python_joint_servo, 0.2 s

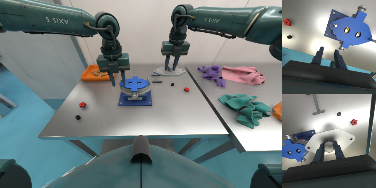R joints 113 24 -107 70 -69 91 42, 556 -151 189, 1 0 -100, 1 -100 0, 29. L joints 124 27 -115 99 -61 79 69, 445 99 176, 1 0 -100, 12 -99 0, 34. Torso joints 366. Base. Head 0 45. Camera 111 0 436, 71 0 -70, 0 -100 0
right.servo_j([1.965, 0.423, -1.868, 1.215, -1.199, 1.580, 0.726])
right.gripper.move(0.029)
left.servo_j([2.166, 0.473, -2.006, 1.728, -1.071, 1.370, 1.212])
left.gripper.move(0.034)
torso.move(0.366)
base.move(0.000, 0.000, 0.000)
head.move(0.001, 0.780)

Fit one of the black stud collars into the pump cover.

right.servo_j([1.982, 0.337, -1.843, 1.242, -1.173, 1.578, 0.839])
right.gripper.move(0.000)
left.servo_j([2.190, 0.633, -2.066, 1.864, -1.121, 1.355, 1.224])
torso.move(0.367)
